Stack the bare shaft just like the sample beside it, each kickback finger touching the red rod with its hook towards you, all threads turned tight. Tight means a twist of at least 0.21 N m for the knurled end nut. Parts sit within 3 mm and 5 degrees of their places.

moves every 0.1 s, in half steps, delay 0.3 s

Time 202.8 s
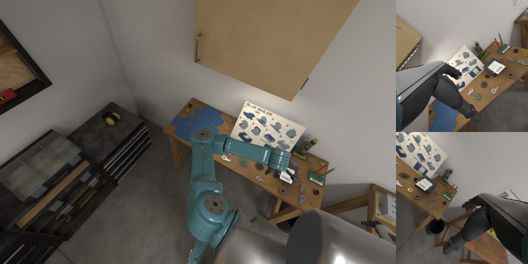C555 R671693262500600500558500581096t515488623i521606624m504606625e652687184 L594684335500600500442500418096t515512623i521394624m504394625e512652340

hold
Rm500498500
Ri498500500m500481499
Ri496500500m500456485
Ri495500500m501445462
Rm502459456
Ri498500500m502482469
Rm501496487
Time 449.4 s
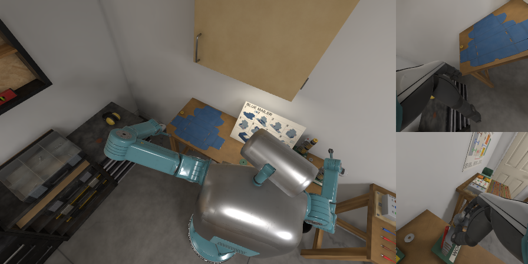C555 R718750355516591537591500459017t517524607i517568608m507544563e665733283 L455740401499599483494483402096t515512623i521394624m504394625e435643332

Rt500498500i500502500
Rt500497500i500502500
Ri500502500
Rt499495500i499507499m500499504
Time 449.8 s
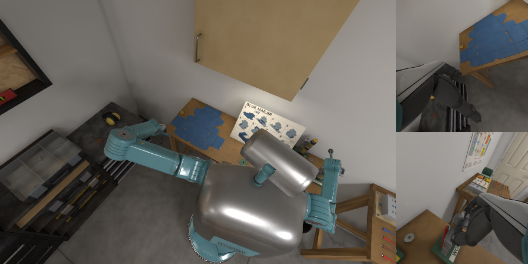C555 R718750355516591537591500460019t518524607i517569608m507544563e665733282 L455740401499599483494483402096t515512623i521394624m504394625e435643332

Rt499497500m500499507
Ri499504499m500499507
Ri500500499m500500506
Ri500499500m500500504
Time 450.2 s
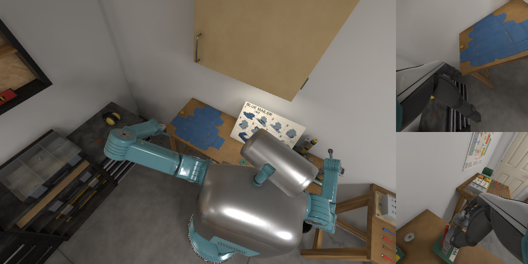C555 R718750355516591537591500460025t517519607i516574608m507544565e665733282 L455740401499599483494483402096t515512623i521394624m504394625e435643332

Rm500501503
R494502489
R482506472
R465508470
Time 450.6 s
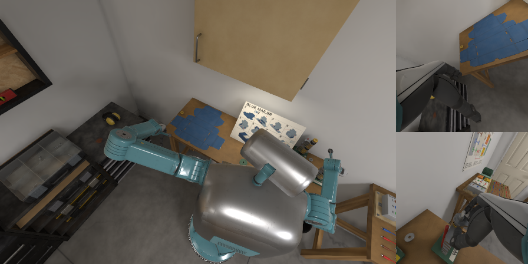C555 R718750355516591537591500460027t517518607i516576607m507543573e665733282 L455740401499599483494483402096t515512623i521394624m504394625e435643332

R451504482e485510475
R446502501
R450500524
R460500539
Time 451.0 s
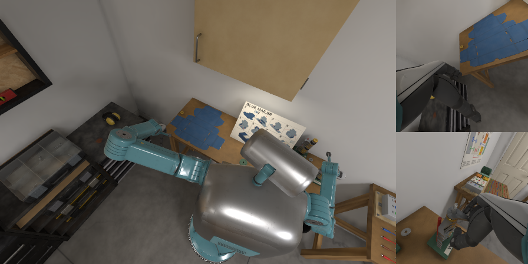C555 R713751350516591537591500460027t516518607i516576608m507544574e663734278 L455740401499599483494483402096t515512623i521394624m504394625e435643332

R474500547
R488500544
R498500531
R502500516
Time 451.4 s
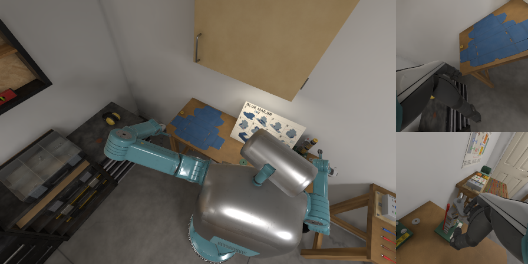C555 R703751356516591537591500460027t516518607i516576608m507544574e660737281 L455740401499599483494483402096t515512623i521394624m504394625e435643332

R502500507
hold
hold
R492492482500498500500
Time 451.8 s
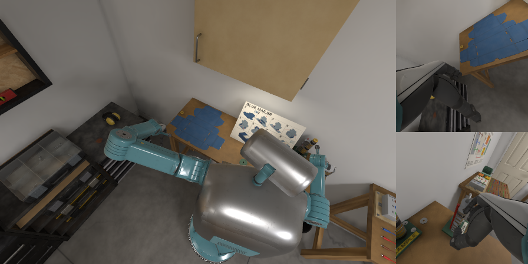C555 R702751361516592537591500459027t516518607i516576608m507544574e660737288 L455740401499599483494483402096t515512623i521394624m504394625e435643332

R486482465500494500500e507496463
R482478469500480500500
R481482485497462500500
R479484494496450502500
